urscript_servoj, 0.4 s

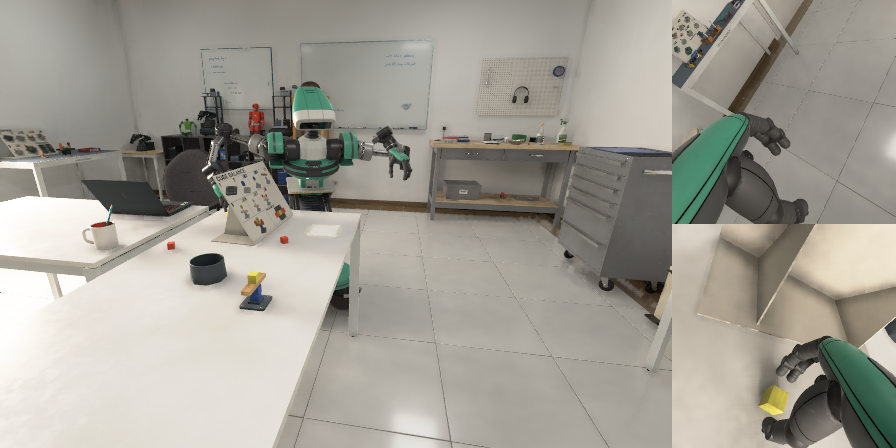R joints 72 125 -82 122 135 -40 -68, 338 -446 32, 0 0 -100, 77 63 0, 49, tips 15 15 125, 23 79 126, 6 80 125, -10 40 66, -21 39 60. L joints 47 80 -7 129 61 -104 68, 470 370 199, -1 0 -100, -80 -59 0, 60, tips 15 -9 124, 24 -84 125, 7 -84 125, -10 -40 66, -22 -39 60. Torso joints 130. Base. Camera 1992 -231 497, -93 18 -32, 19 98 0
servoj([1.2523, 2.1771, -1.4274, 2.1207, 2.3631, -0.7017, -1.1908]) # right
rq_move(125) # right
set_thumb([0.015, 0.015, 0.125]) # right
set_index([0.023, 0.079, 0.126]) # right
set_middle([0.006, 0.080, 0.125]) # right
set_ring([-0.010, 0.040, 0.066]) # right
set_little([-0.021, 0.039, 0.060]) # right
servoj([0.8179, 1.3965, -0.1285, 2.2568, 1.0634, -1.8081, 1.1935]) # left
rq_move(95) # left
set_thumb([0.015, -0.009, 0.124]) # left
set_index([0.024, -0.084, 0.125]) # left
set_middle([0.007, -0.084, 0.125]) # left
set_ring([-0.010, -0.040, 0.066]) # left
set_little([-0.022, -0.039, 0.060]) # left
set_torso([0.130])
set_base([0.000, 0.000, 0.0000])

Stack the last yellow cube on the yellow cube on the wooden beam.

servoj([1.2508, 2.1600, -1.4536, 2.1138, 2.3559, -0.6762, -1.2047]) # right
rq_move(159) # right
set_thumb([0.015, 0.024, 0.124]) # right
set_index([0.023, 0.071, 0.125]) # right
set_middle([0.006, 0.075, 0.124]) # right
set_ring([-0.010, 0.040, 0.064]) # right
set_little([-0.021, 0.040, 0.058]) # right
servoj([0.8195, 1.3950, -0.1307, 2.2567, 1.0619, -1.8093, 1.1934]) # left
rq_move(96) # left
set_index([0.023, -0.085, 0.125]) # left
set_little([-0.022, -0.039, 0.059]) # left
set_base([0.000, 0.000, 0.0001])
